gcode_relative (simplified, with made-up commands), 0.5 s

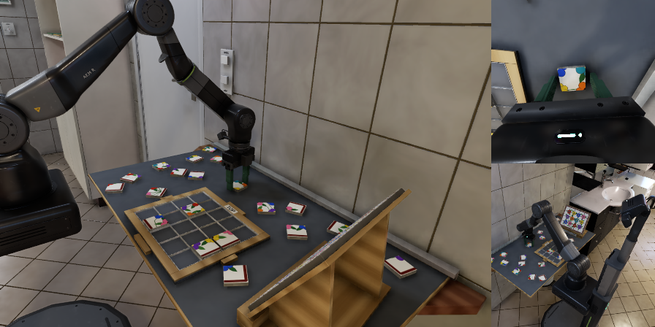R 645 -126 29, -1 0 -100, 98 21 0, 65. Base. Camera 98 -869 500, 56 72 -40, 80 -60 4

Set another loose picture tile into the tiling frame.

G91 G1 X0.1 Y0.3 Z4.2 A0.0 B0.0 C0.0 S47.4
